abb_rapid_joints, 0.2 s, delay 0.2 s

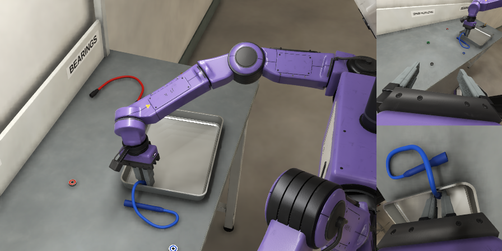R joints 93 1 56 49 100 89 -72, 575 -31 875, -20 5 -98, 97 -12 -20, 15. L joints 157 24 -65 111 95 -100 60, 355 498 1067, 63 -57 -53, -69 -72 -4, 94. Torso joints 776. Base. Camera 228 862 1985, 18 -71 -68, -96 -27 2
T_ROB_R: MoveAbsJ [93.4,1.4,56.4,48.6,100.1,89.1,-71.6], vmax, fine, tool0;
T_ROB_R: g_MoveTo 14.9;
T_ROB_L: MoveAbsJ [157.1,24.1,-65.1,111.4,94.5,-100.4,60.1], vmax, fine, tool0;
T_ROB_L: g_MoveTo 94.0;
Set_torso [775.6];
Set_base [0.0,0.0,0.0];

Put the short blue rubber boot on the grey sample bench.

T_ROB_R: MoveAbsJ [98.0,2.7,57.1,52.4,99.9,91.6,-72.1], vmax, fine, tool0;
T_ROB_R: g_MoveTo 0.2;
T_ROB_L: MoveAbsJ [157.1,24.1,-65.2,111.5,94.5,-100.5,60.1], vmax, fine, tool0;
